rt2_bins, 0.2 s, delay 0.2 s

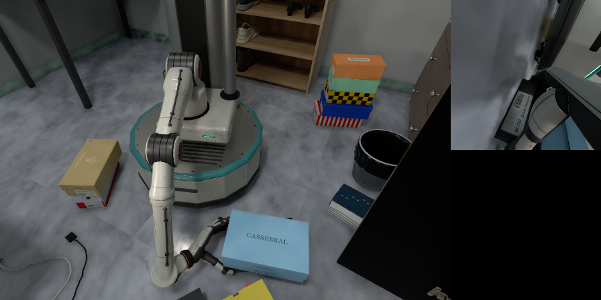R 465 234 38, -16 91 -39, -98 -18 -1, 136, tips 23 -27 168, 29 159 170, 5 162 170, -18 163 163, -40 152 143. Base. Camera 950 306 1060, -71 -13 -70, -15 99 -2

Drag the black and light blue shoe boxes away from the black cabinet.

0 128 128 128 128 128 128 0 128 128 128 128 128 128 128 128 128 128 128 128 128 128 128 122 126 131
